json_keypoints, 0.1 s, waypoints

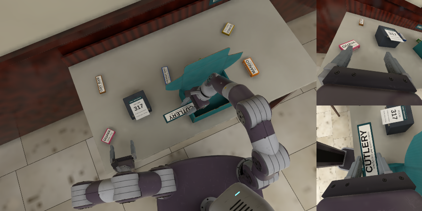R 387 40 950, -18 54 -82, 94 34 1, 44. L 260 377 846, 95 8 -31, 12 -99 10, 94. Base. Camera 30 147 2119, 31 2 -95, -10 -99 -6
{"right": {"points": [409.2, -23.9, 1048.6, 357.4, 29.7, 949.3, 417.3, 51.1, 950.0]}, "left": {"points": [146.6, 366.8, 882.9, 267.0, 320.2, 851.2, 253.6, 432.9, 840.0]}, "base": [0.0, 0.0, 0.000]}

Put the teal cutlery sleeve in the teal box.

{"right": {"points": [414.1, -90.3, 1080.8, 361.9, -41.6, 979.6, 418.8, -18.8, 979.8]}, "left": {"points": [146.9, 366.8, 882.1, 267.2, 320.4, 850.3, 253.8, 433.0, 839.3]}, "base": [0.0, -0.2, 0.000]}
